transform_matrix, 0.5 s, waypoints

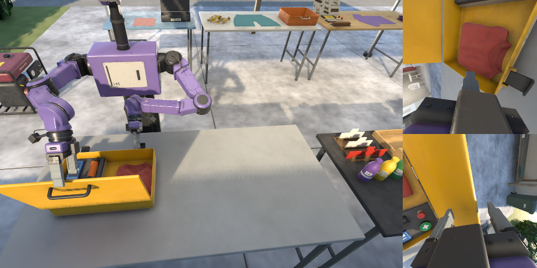R 746 -117 389, 57 -1 -82, 82 -2 57, 80. L 426 41 173, 67 -1 -74, -74 1 -67, 0. Base. Camera 1203 246 999, -71 11 -70, 12 99 3
right matrix: 0.021 0.823 0.567 0.746 1.000 -0.019 -0.009 -0.117 0.003 0.567 -0.824 0.389; gripper: 0.080
left matrix: -0.012 -0.742 0.670 0.426 -1.000 0.011 -0.007 0.041 -0.002 -0.670 -0.742 0.173; gripper: 0.000
base: 0.000 0.000 0.000

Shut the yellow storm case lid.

right matrix: 0.022 0.822 0.569 0.751 1.000 -0.020 -0.009 -0.118 0.004 0.569 -0.822 0.368
